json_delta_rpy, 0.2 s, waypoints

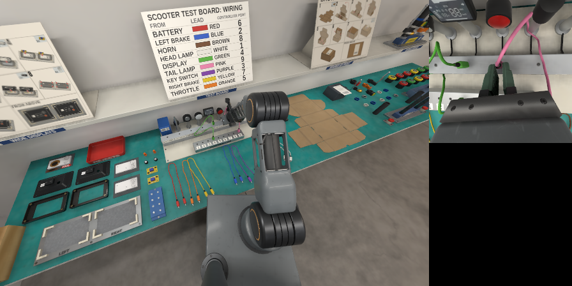R 656 95 891, 52 27 -81, 47 -88 1, 12. Base. Head 0 55. Camera 10 166 1560, 57 0 -82, 0 -100 0

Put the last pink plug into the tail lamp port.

{"arm": {"position": {"x": 0.1, "y": 0.1, "z": -15.9}, "rotation": {"roll": -0.2, "pitch": 0.8, "yaw": 0.0}, "grip": 0.00}, "head": {"pan": -0.1, "tilt": -0.1}}
